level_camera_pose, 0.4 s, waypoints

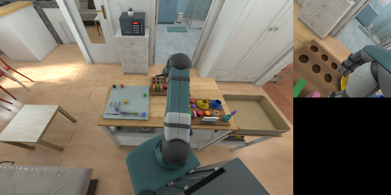R 162 739 779, 2 100 3, 7 -3 100, 47, tips 15 16 124, 21 78 126, 4 78 126. Base. Head -24 53. Camera 1644, 0 80 61, 100 0 0
R540685445502600503507497600047t500500500i500500500m500500500 B500500500 E500500

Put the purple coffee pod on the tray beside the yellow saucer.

R509688423501600503488497599038t500504500i500496500m500496500
